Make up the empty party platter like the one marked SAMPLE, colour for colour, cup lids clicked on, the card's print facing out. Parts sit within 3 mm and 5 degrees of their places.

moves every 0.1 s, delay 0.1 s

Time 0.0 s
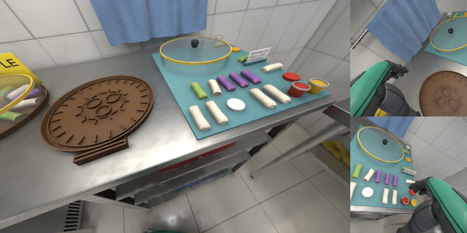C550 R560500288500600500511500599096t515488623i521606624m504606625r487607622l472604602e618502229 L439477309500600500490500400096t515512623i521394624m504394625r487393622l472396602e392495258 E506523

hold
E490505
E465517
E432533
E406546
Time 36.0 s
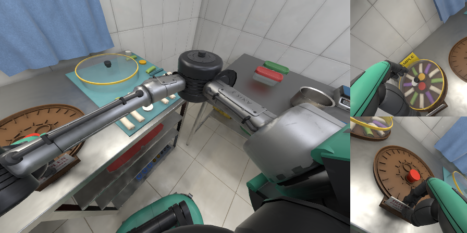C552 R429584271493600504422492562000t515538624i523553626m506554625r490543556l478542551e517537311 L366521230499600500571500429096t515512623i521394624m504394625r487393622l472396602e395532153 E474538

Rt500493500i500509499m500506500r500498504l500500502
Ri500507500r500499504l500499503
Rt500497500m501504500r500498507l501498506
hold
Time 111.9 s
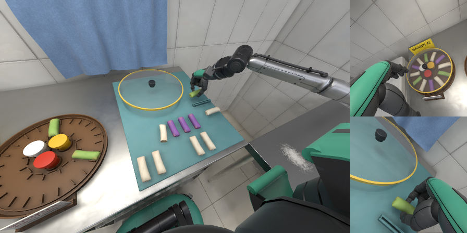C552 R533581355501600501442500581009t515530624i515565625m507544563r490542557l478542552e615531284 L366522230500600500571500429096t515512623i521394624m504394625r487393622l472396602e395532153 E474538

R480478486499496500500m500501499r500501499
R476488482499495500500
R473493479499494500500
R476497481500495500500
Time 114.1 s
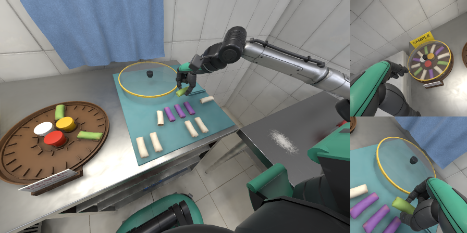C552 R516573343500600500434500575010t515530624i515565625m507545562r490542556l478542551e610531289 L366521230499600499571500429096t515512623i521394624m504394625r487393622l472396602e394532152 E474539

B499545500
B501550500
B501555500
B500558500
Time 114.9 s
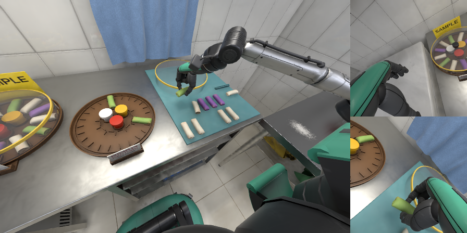C551 R516572343500600500434500575010t515530624i515565625m507545562r490542556l478542551e611531291 L366522230500600500571500429096t515512623i521394624m504394625r487393622l472396602e395532153 E474538

B500551500
R501500500 B500546500
B500539500
B500531500
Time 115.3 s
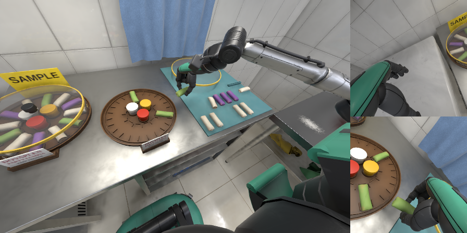C551 R516572343501600501434500575010t515530624i515565625m507545562r490542556l478542551e611531291 L366522230500600500571500429096t515512623i521394624m504394625r487393622l472396602e395532153 E474538

B500523500
B500514500
Rt503514496
hold
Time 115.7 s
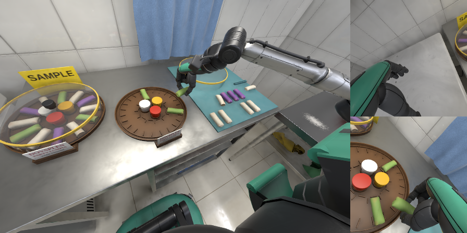C551 R517572343501600501434500575010t515530624i515565625m507545562r490542556l478542551e611531291 L366522230500600500571500429096t515512623i521394624m504394625r487393622l472396602e396532153 E474538

hold
hold
hold
R492499494500499500500
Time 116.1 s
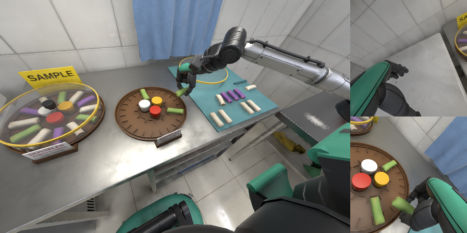C552 R516572343500600500434500575010t517530624i515564625m507545562r490542556l478542551e610531290 L366522230500600500571500429096t515512623i521394624m504394625r487393622l472396602e395532153 E474538

R484500489500498500500
R474501482500497500500
R465503475500495500500
R457504470500492500500
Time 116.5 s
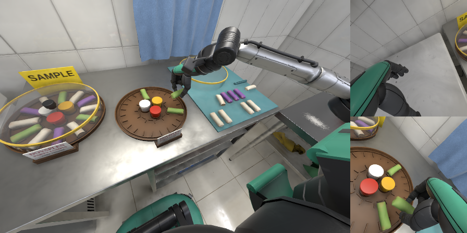C552 R510572339500600500432500573010t517530624i515564625m507545562r490542556l478542551e607531294 L366522230500600500571500429096t515512623i521394624m504394625r487393622l472396602e395532153 E474538

R452506467500490500500
R451511466500490500500e464505529
R453516467500491500500e460506527
R458517471501492500500t500514496e462508523
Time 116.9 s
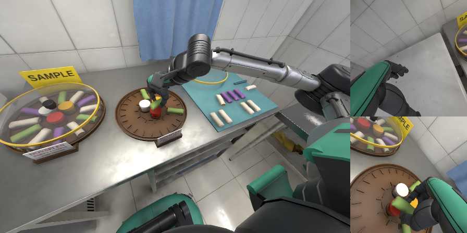C551 R490576325500600500423500564010t517530624i515564625m507545562r490542556l478542551e594534306 L366522230500600500571500429096t515512623i521394624m504394625r487393622l472396602e395532153 E474538

R465518476500494501500
R475514483500496501500
R484510488
R492506493
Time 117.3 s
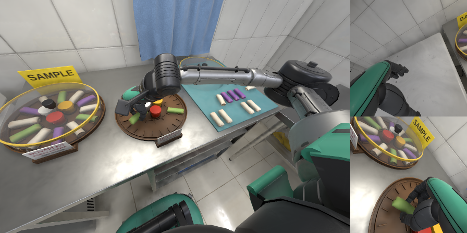C552 R474583315500600501417500556010t516530624i515564625m507545562r490542556l478542551e580537314 L366522230500600500571500429096t515512623i521394624m504394625r487393622l472396602e395532153 E474538

hold
hold
hold
hold
R501504500500499500500
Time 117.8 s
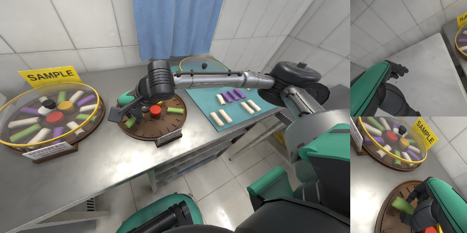C552 R472584313500600501417499556010t516530624i515564625m507545562r490542556l478542551e577539315 L366521230500600500571500429096t515512623i521394624m504394625r487393622l472396602e395532153 E474538

R501509500500498500500
R501512500500498500500
R501512500
R501509500500499500500
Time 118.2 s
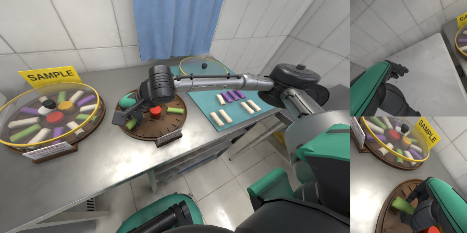C552 R472588313500600501416500554010t516530624i515564625m507545562r490542556l478542551e578540314 L366521230500600500571500429096t515512623i521394624m504394625r487393622l472396602e395532153 E474538

R500505500t501511497i501490497
R500503500t500504499i500497499
R500503500t500499500i500501500
hold
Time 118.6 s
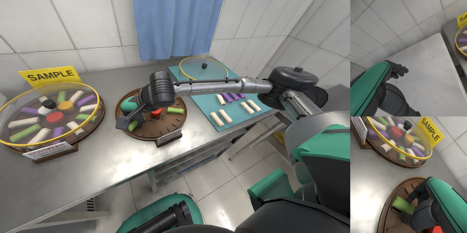C552 R473591313500600501416500553010t516530624i515565625m507545562r490542556l478542551e578541314 L366521230500600500571500429096t515512623i521394624m504394625r487393622l472396602e395532153 E474538

Rt500498500i500502500
Rt500498500i500502500
Rt500496500i500503500
Rm500499502r500499502l500499501
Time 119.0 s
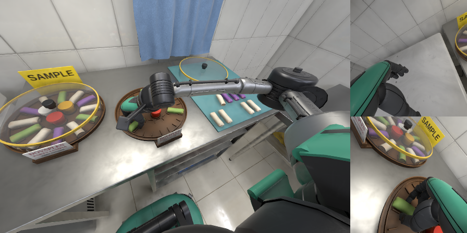C552 R473591313500600501416500554014t516527624i515567625m507545562r490542556l478542551e578542314 L366521230500600500571500429096t515512623i521394624m504394625r487393622l472396602e395532153 E474538

Rm500498507r500499504l500498503
R501497500m500498507r500499503l501497504
R501489500m500499507r500499506l501499505
R502480500m500500503
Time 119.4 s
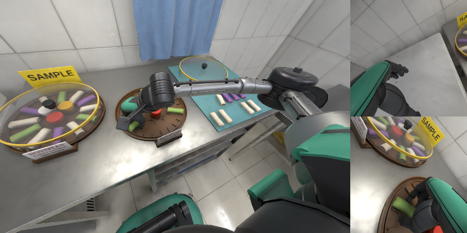C552 R473591313500600501416500554017t515524624i515570625m507543568r490541559l478540554e579541314 L366521230500600500571500429096t515512623i521394624m504394625r487393622l472396602e395532153 E474538

R510476505500501500500m500500502r500499504l500500503e511486497
R521477510t500498500i500501500m500500502r500500502
R536481518500502500500r500500502l500500502
R548485524500504500500i500501500m499500502
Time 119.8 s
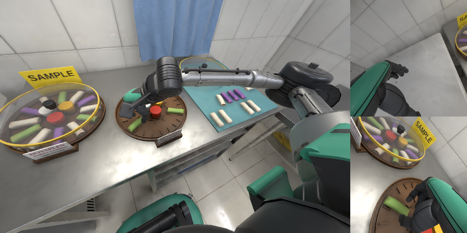C551 R477582316500600501416499554018t515524624i515570625m507543572r490540565l479539558e584537313 L366522230500600500571500429096t515512623i521394624m504394625r487393622l472396602e395532153 E474538

R555489527500505500500m499501502
R558493529500506500500
R559496530499506500500m500501501
R559497531499507499500
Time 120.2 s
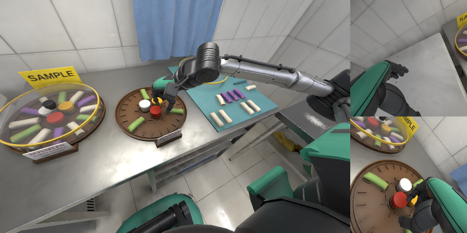C551 R500577327500600501420499560020t515523624i515571625m506543574r490540566l478539560e604533298 L366522230500600500571500429096t515512623i521394624m504394625r487393622l472396602e395532153 E474538

R559498531500507499500
R559499531500507500500
R559499530500508500500
R559498530500508500500e513498472
